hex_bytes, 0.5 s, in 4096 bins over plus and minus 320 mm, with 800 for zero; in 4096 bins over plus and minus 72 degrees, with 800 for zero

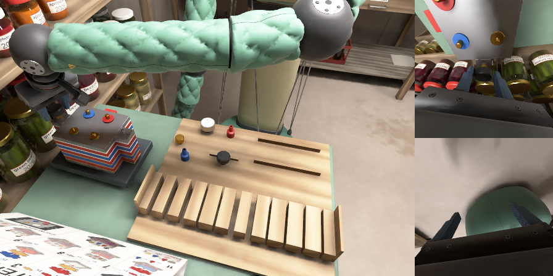R -107 1243 956, 45 87 20, -10 -18 98, 110. L -371 445 497, -33 91 25, -61 0 -79, 44. Base. Camera 1441, 0 74 67, 100 1 0

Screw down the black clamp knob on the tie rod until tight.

8008008008008008000007F47FB8055C78033279A6800800800
